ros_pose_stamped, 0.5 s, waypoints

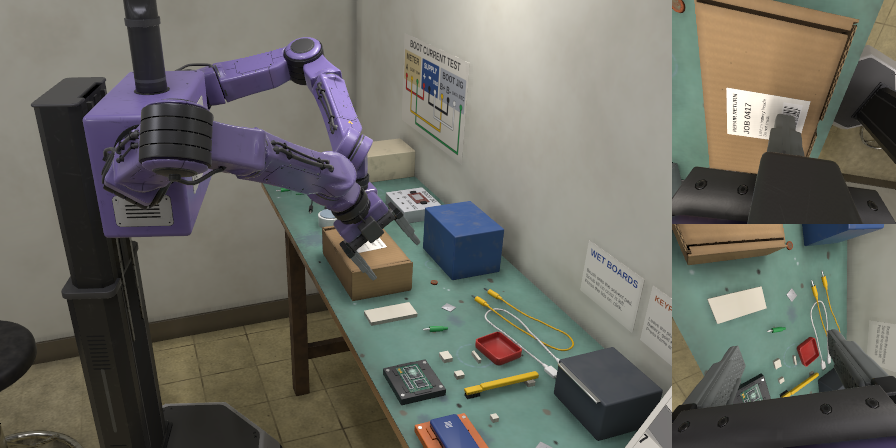R 509 -218 165, 55 16 -82, 79 23 57, 94. L 451 -6 88, 2 1 -100, -96 -27 -2, 0. Base. Camera 380 -1312 779, 2 89 -45, 100 -3 -1
right_pose: {position: {x: 0.5088, y: -0.2177, z: 0.1652}, orientation: {x: 0.573, y: 0.763, z: 0.240, w: 0.180}}
right_gripper: {position: 0.0940}
left_pose: {position: {x: 0.4512, y: -0.0056, z: 0.0885}, orientation: {x: -0.798, y: 0.603, z: -0.007, w: 0.010}}
left_gripper: {position: 0.0000}
base: {forward: 0.0000, left: 0.0000, turn_left: 0.000}

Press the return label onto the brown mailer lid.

right_pose: {position: {x: 0.5090, y: -0.2179, z: 0.1652}, orientation: {x: 0.573, y: 0.763, z: 0.240, w: 0.180}}
left_pose: {position: {x: 0.4414, y: -0.0093, z: 0.0857}, orientation: {x: -0.798, y: 0.603, z: -0.006, w: 0.009}}
base: {forward: -0.0001, left: 0.0000, turn_left: 0.000}
